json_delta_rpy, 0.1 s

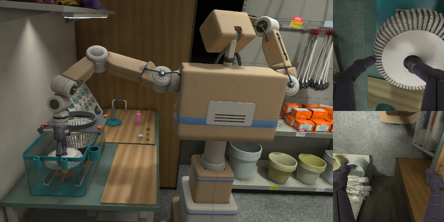R 390 -119 473, 0 0 -100, 0 100 0, 126, tips 0 -74 146, 0 74 147. L -131 677 134, -18 -3 -98, 97 13 -19, 45, tips 0 32 146, 0 -30 146. Base. Camera -992 333 711, 93 -8 -37, -5 -100 7

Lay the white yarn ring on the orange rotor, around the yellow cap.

{"left": {"position": {"x": 0.3, "y": -0.5, "z": -5.5}, "grip": 0.24}}
